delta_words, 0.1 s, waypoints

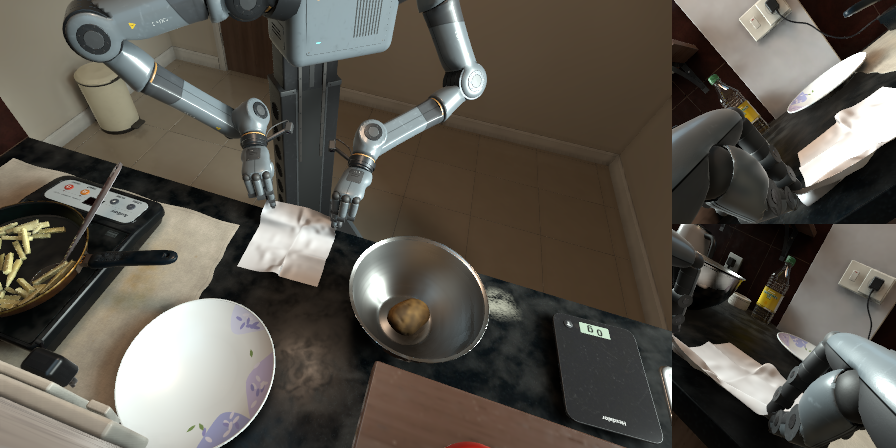R -115 669 598, 20 87 -44, 1 -45 -89, 0, tips 15 39 124, 24 50 125, 6 44 66, -13 42 59. L 51 670 543, -14 89 -44, 27 46 84, 0, tips 14 -39 124, 23 -47 124, 6 -44 67, -13 -41 60. Camera 1577, 6 78 63, 100 -7 0

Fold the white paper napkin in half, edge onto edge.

R left 2 up 10 near 8 tipaway 4 cw 1t502507498i499492497m500500500r500500500 L left 2 up 9 near 8 tipaway 5 tipright 1t503491497i499506497m500500500r500500500
